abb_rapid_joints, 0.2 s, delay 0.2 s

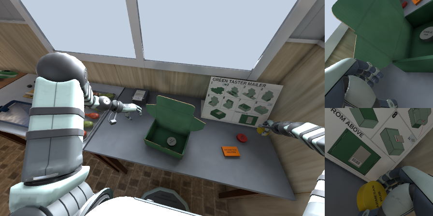R joints 106 43 14 60 9 -4 -29, 609 -523 73, 4 -3 -100, 92 -38 4, 52, tips 12 5 105, 17 69 105, 3 69 105, -10 63 102. L joints 126 13 -31 104 -61 -3 -62, 493 256 151, 8 -11 -99, -63 76 -14, 45, tips 13 -11 104, 18 -67 105, 3 -68 105, -11 -68 102. Torso joints 766. Base. Camera 133 15 696, 64 14 -76, 21 -98 0
T_ROB_R: MoveAbsJ [105.9,43.2,14.0,60.5,9.3,-3.6,-28.8], vmax, fine, tool0;
T_ROB_R: g_MoveTo 51.6;
T_ROB_R: Set_thumb [12.4,4.7,104.7];
T_ROB_R: Set_index [17.3,68.8,105.3];
T_ROB_R: Set_middle [2.7,69.0,105.4];
T_ROB_R: Set_ring [-10.4,63.5,101.9];
T_ROB_L: MoveAbsJ [126.4,13.0,-30.5,104.3,-61.1,-3.4,-61.8], vmax, fine, tool0;
T_ROB_L: g_MoveTo 44.6;
T_ROB_L: Set_thumb [12.7,-10.6,104.1];
T_ROB_L: Set_index [17.9,-67.5,105.0];
T_ROB_L: Set_middle [3.0,-68.0,104.8];
T_ROB_L: Set_ring [-10.8,-67.7,102.2];
Set_torso [765.9];
Set_base [0.0,0.0,0.0];

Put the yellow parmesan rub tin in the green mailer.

T_ROB_R: MoveAbsJ [132.4,55.0,2.1,93.0,9.0,6.9,-46.5], vmax, fine, tool0;
T_ROB_R: g_MoveTo 37.1;
T_ROB_R: Set_thumb [13.3,23.8,103.4];
T_ROB_R: Set_index [17.7,59.3,104.4];
T_ROB_R: Set_middle [3.0,63.2,104.4];
T_ROB_R: Set_ring [-10.2,61.5,101.5];
T_ROB_L: MoveAbsJ [126.3,13.1,-30.4,104.0,-61.1,-3.5,-61.6], vmax, fine, tool0;
T_ROB_L: Set_thumb [12.7,-10.2,104.1];
T_ROB_L: Set_index [17.7,-67.3,105.2];
T_ROB_L: Set_ring [-10.8,-67.9,102.3];
Set_base [0.0,0.1,0.0];
